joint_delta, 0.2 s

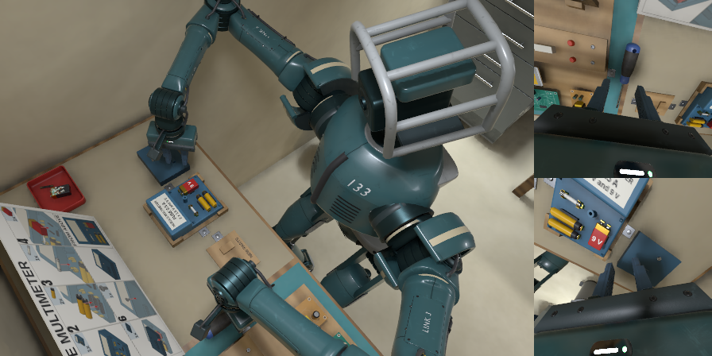R joints 118 64 -120 117 -81 80 -12, 396 -282 91, 0 1 -100, 88 -48 -1, 32. L joints 122 35 -120 113 -70 71 80, 408 137 115, 0 0 -100, 22 -98 0, 45. Torso joints 357. Base. Camera 496 311 970, -29 -44 -85, -91 41 10

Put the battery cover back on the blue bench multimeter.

R494534508476493522230496 L500500500500501501500500 B500500500
